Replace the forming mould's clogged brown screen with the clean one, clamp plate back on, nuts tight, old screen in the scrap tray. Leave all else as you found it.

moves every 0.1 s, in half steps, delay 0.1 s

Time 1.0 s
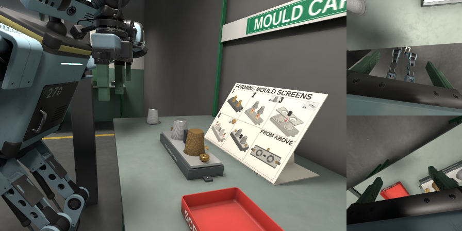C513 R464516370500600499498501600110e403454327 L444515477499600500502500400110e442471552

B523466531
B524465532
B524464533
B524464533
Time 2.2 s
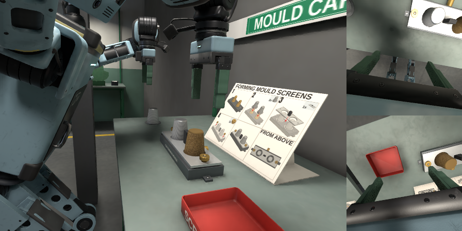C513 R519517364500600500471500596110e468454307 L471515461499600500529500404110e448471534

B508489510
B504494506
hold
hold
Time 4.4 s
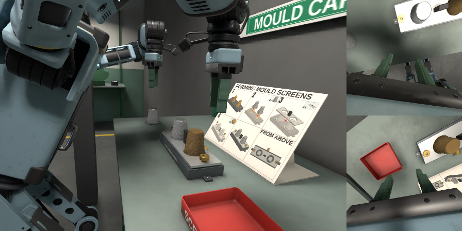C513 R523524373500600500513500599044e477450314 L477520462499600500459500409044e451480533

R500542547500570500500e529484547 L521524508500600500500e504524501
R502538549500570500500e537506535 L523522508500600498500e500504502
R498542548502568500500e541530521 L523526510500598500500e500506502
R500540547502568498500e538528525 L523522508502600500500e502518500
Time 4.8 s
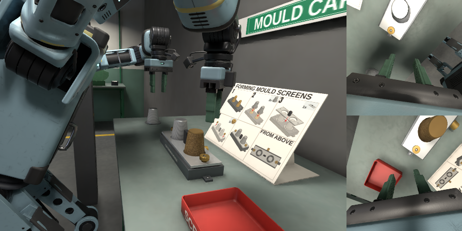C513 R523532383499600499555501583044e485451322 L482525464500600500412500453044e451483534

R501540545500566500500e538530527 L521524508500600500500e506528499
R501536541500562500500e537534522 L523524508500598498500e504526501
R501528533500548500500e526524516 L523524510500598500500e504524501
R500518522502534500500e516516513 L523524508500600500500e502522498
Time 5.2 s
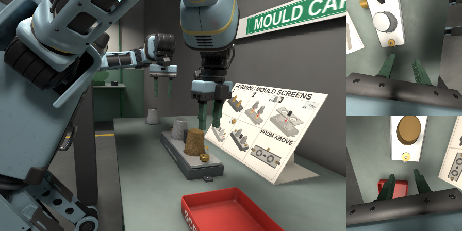C513 R523541392500600499587501549044e492457328 L487530466500600500403500525044e452489534

R500510510e508510503 L521524508500598500500e502522498
R500502502500504498500e502504498 L521522508500598500500e502518498
Re500500498 L523524508500600500500e504518499
R500500500500500500500 L523524508500600498500e502518498
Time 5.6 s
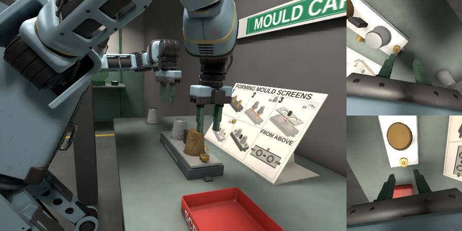C513 R523542394500600500592500539044e493458329 L491535468500600500446500584044e453493533

L521524508500598498500e502516498
L521524508500596500500e503514496
L519520507502582500500
L513516506500566500500
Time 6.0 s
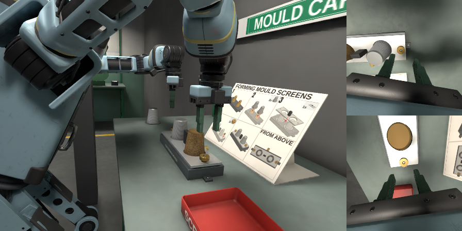C513 R523542394500600500592500539044e493458329 L496541469500600500515500599044e454496533

L508510503500538500500
hold
hold
hold
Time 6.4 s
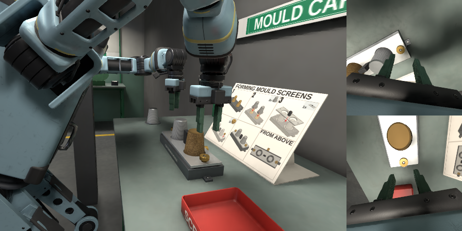C513 R523542394500600500592500539044e493458329 L498542470500600500537500593044e454497532

R500518502500504500500 L501518496500500500500
R497538504500508500500 L503538492500502500500
R497560504500510500500e520536503 L506560487500506500500
R497572504500512500500e526548504 L507572485500506500500
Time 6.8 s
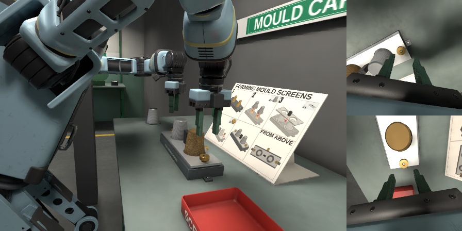C513 R522548394500600500593500536044e496462330 L498548469500600500538500592044e454501531

R498572502500510500500e523540510 L504572488500504500500
R499558504e518528513 L503560494
R498548502500502500500e515532507 L500550498
R500538500e511534496 L500538500
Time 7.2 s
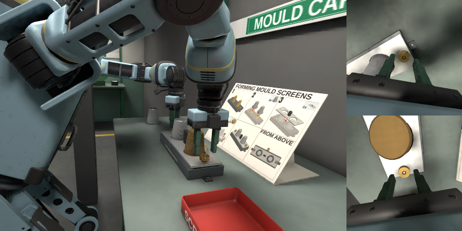C513 R522563395500600499595500530044e500469332 L499563466500600500541500591044e455508530

R500522498e505524493 L500522500
hold
hold
hold
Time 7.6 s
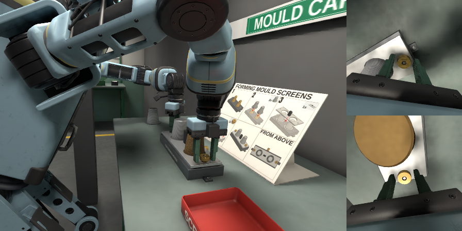C513 R522566395500600500595500530044e501473331 L499566466500600500541500591044e455510530

R500500500500500500460 L500500500500500500460
R500500500500500500460 L500500500500500500460
R500500500500500500460 L500500500500500500460
L500500500500500500470
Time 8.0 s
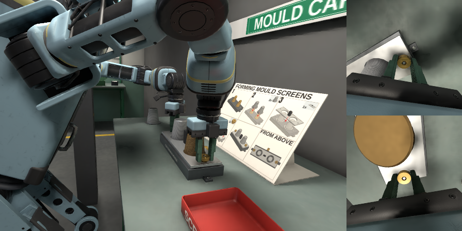C513 R522566395500600500595500530029e501473331 L499566466500600500541500591029e454510530

R498500500500492500500 L500500500500492500500
R498498500500454500500 L500500500500454500500e500498500
R498498500500412500500 L500500500500412500500
R498498500500392500500 L500498500500394500500
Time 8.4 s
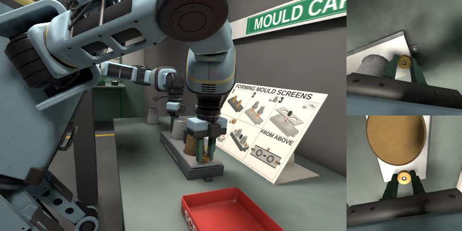C513 R522566395500600500580500560029e501473331 L499566466500600500508500600029e454510530

R498498500500388500500 L500498500500390500500
R498498500500388500500e500512490 L500498500500390498500
R498496500500388500500 L500498500500388498500
R498496498500386500500 L500498500500388498500e498506500
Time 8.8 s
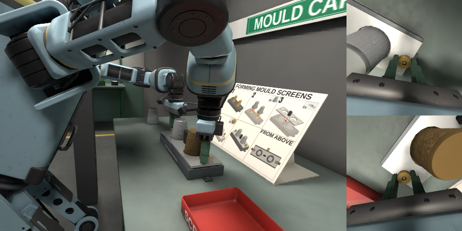C513 R522566395500600500500500600029e501475330 L499566466500600500425500566029e454513529

R498496498500386498500 L500498500500388498500
R498496498500386498500 L500496500500388498500
R498496498500388500500e499508494 L500496500500388498500
R498494498498388500500 L500496500500390498500
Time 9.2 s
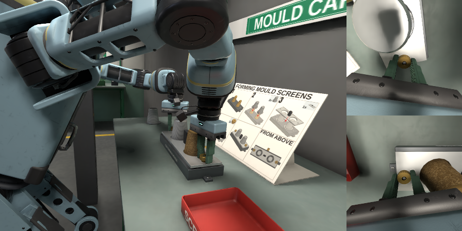C513 R522566395500600500433500574029e501477329 L499566466499600500400499499029e454516529

R499494496498386500500 L500496500500388498500e498510500
R499494496498388498500 L500496500500388498500
R499494496498388498500 L500496500500388498500
R499494496498388498500e499508494 L502494500500388498500
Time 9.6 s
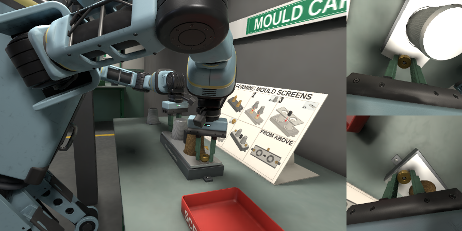C513 R522566395500600500401500489029e501478328 L498566466499600500443499418029e453519528

R499494496498386498500 L502494500500388498500
R501492496498388498500 L502494500500390498500
R501492496498386498500 L502494502502388498500e499512496
R501492496500388498500 L502494502502388498500
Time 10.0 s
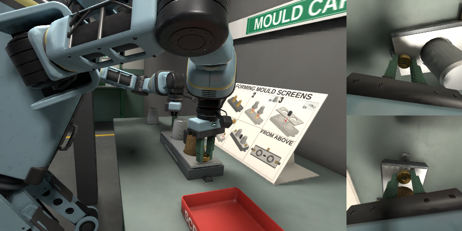C513 R522566395499600500442500418029e501479328 L499566466499600499522500403029e453523527

R501492496500388498500 L500494502502388498500
R501492496500388498500e497506491 L500492502502388498500
R501492496500386498500e497504493 L500492502502388498500
R501490496500388498500e497502493 L500492502502390498500
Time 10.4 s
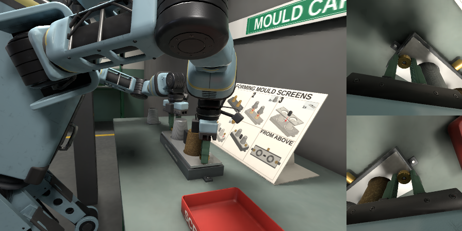C513 R522566395499600500522500402029e501480327 L499566466499600499587500452028e452528525

R502490498500394498500e497506491 L500492502502396498500
R500490498500434498500e497500493 L500492502500434498500
hold
R500490498500496498500
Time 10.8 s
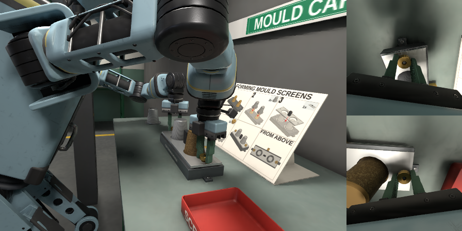C513 R522566395499600500558500418029e501481327 L499566466500600499599500489028e451531524

hold
R498498500500500500500 L498498500500500500500
hold
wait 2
R500500500 L500500500500500500500
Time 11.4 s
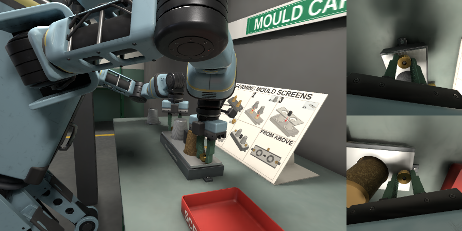C513 R522566395500600500558500418029e501481327 L499566466500600499599500490028e451531523

hold
hold
hold
R498500500500500500510 L498500500500500500511
hold
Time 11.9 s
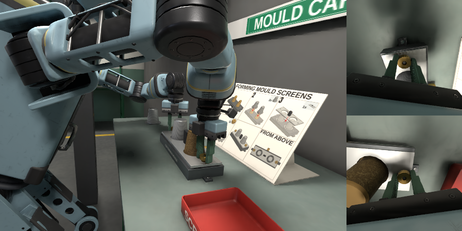C513 R522566395500600500558500418029e501481327 L499566466500600499599500490031e451531523

hold
hold
hold
R502496500500528500500 L502496500500532498500e506468513
R504492499500574500500 L502494500500576498500e512434526
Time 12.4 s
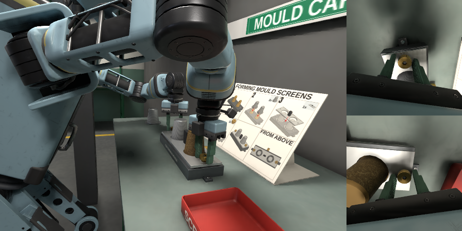C513 R522566395499600500555500417039e501481327 L498566466500600499599500487039e452528525

R504494501500602500500 L502494502502602500500
R500498500500610500500 L500498502502610502500e506466511
R500500500500610500500 L500500500500610502500
R500500500500612500500e500500500 L502498502500612500500
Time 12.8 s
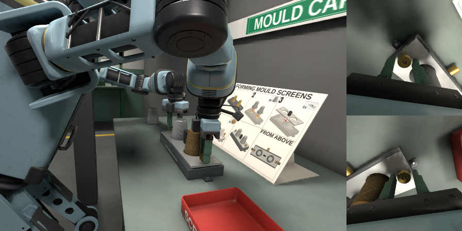C513 R522565395500600500485500401039e501479327 L499565466500600500564500423039e453519528

R500500500500612500500 L500500500500612500500
R500500498500612500500 L500500500500612500500
R500500500500612500500 L500500500500612502500e504480503
R500502500500612502500 L500500500502612502500
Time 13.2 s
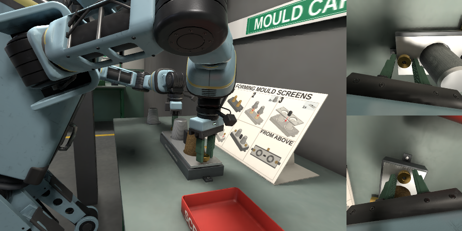C513 R522565395500600500411500455039e501478328 L499565466500600500474500403039e454516529

R500500500500612500500e500498500 L502500500500612500500
R500500500500610500500 L500502500500612500500
R500500500500612500500 L500500500500612500500
R500500500500612500500 L500500500500612500500
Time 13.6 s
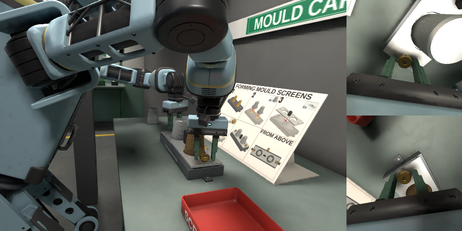C513 R522565395500600500407500536039e501477328 L499565466500600500411500454039e454513529

R500500500502612500500e500498502 L500500500500612500500e504484503
R500502502502612500500 L500500500502612500500
R500502500500612502500 L500500500502612500500
R500500500500612502500e501494506 L500500498500612500500
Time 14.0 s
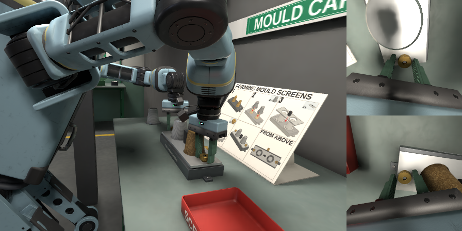C513 R522565395500600500464500593039e501475329 L499565466500600500407500536039e454511530

R500500500500612500500 L500502500500610500500
R500500500500612500500 L500500500500612500500
R500500500500610500500e500494502 L500500500500612500500e502486500
R500502500500610500500 L500500500500610500500
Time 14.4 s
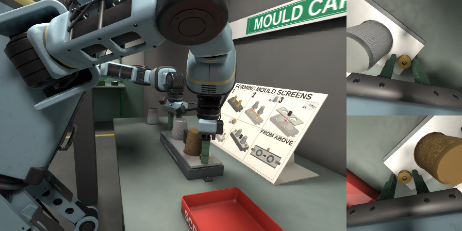C513 R522565395500600499546501589039e501474330 L499566466500600500464500593039e455508530

R500502500502612500500 L500502500502610500500
R500500500502612500500 L500502500502610500500
R500500500500582500500 L502500500500584500500
R500500500500538500500e500500500 L500500500500538500500
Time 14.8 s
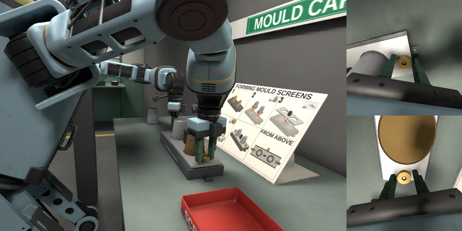C513 R522566395500600500592500538039e501472332 L499566466500600500533500594039e455507530

R500500500
L500500500500500500500
hold
R500500500500498500461 L500500500500500500461
